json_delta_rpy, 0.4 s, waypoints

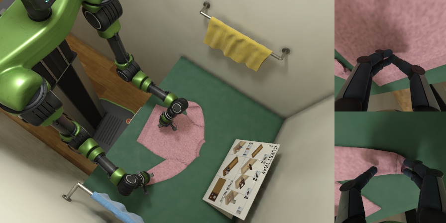R 490 -279 835, -1 0 -100, -64 -77 0, 57, tips 0 -38 145, 12 37 146, -12 37 147. L 474 71 837, 0 0 -100, -56 -83 0, 0, tips 0 5 143, 12 -4 145, -12 -4 145. Base. Camera 537 -327 2170, -6 34 -94, 91 40 9

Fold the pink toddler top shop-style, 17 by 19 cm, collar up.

{"right": {"position": {"x": 1.7, "y": 1.4, "z": -19.4}, "rotation": {"roll": 0.0, "pitch": -0.1, "yaw": 0.0}, "thumb": {"thumb_x": 0.0, "thumb_y": 0.1, "thumb_z": 0.0}, "index": {"index_x": 0.0, "index_y": -0.5, "index_z": 0.0}, "middle": {"middle_x": 0.0, "middle_y": -0.4, "middle_z": 0.0}}, "left": {"position": {"x": 0.3, "y": 0.0, "z": 0.3}, "rotation": {"roll": -0.1, "pitch": 0.0, "yaw": 0.1}, "thumb": {"thumb_x": 0.0, "thumb_y": -4.8, "thumb_z": -2.5}, "index": {"index_x": 0.0, "index_y": 4.0, "index_z": -1.7}, "middle": {"middle_x": 0.0, "middle_y": 4.1, "middle_z": -1.8}}}
